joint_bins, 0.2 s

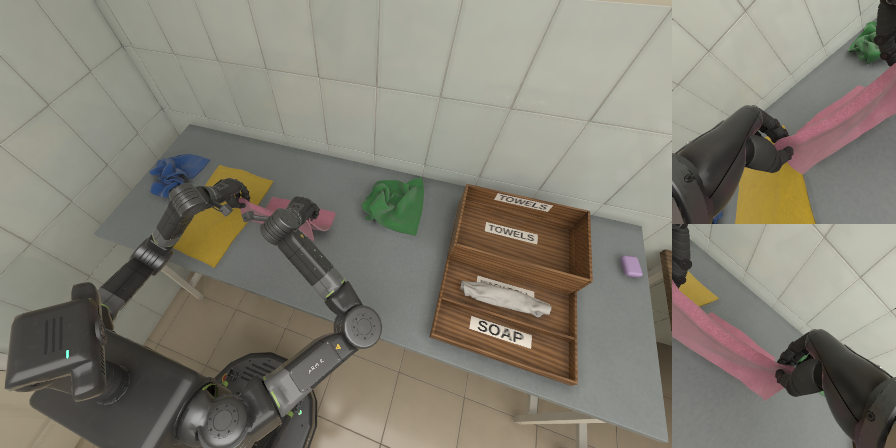R joints 83 33 -61 103 47 -87 53, 577 -114 183, 16 4 -99, 98 10 16, 3, tips 16 43 122, 21 60 125, 4 61 124, -13 56 121, -28 59 109. L joints 65 16 -34 103 25 -102 36, 574 96 183, 16 -4 -99, -98 7 -16, 2, tips 16 -41 123, 20 -58 126, 5 -57 125, -13 -51 122, -28 -53 109. Torso joints 256. Base. Camera 127 -470 1010, 48 25 -84, 36 -93 -7

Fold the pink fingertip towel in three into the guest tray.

134 125 131 119 131 128 121 0 128 128 128 128 128 128 128 128 128 128 128 128 128 128 128 138 124 129 118 129 128 125 0 128 128 128 128 128 128 128 128 128 128 128 128 128 128 128 128 128 128 128
